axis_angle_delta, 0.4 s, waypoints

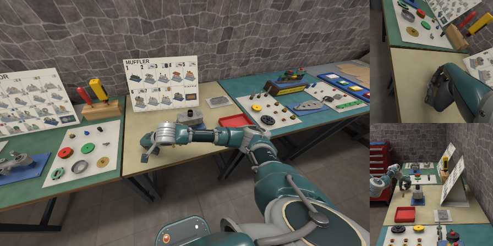R 456 52 0, 0 1 -100, 72 69 0, 7, tips 18 31 107, 18 62 108, 6 44 65, -10 42 57, -21 41 52. Base. Head -16 49. Camera 129 -24 546, 63 -18 -75, -28 -96 0

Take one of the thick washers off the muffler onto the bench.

position: 0.1 0.0 -0.2; rotation: 0.43 -0.89 -0.15 0.1; gripper: 0.3; thumb: 0.0 0.2 -0.1; index: 0.0 -0.2 -0.1; middle: 0.0 0.0 0.0; ring: 0.0 0.0 0.0; little: 0.0 0.0 0.0
base: 0.0 0.0 0.0
head: 0.1 0.0
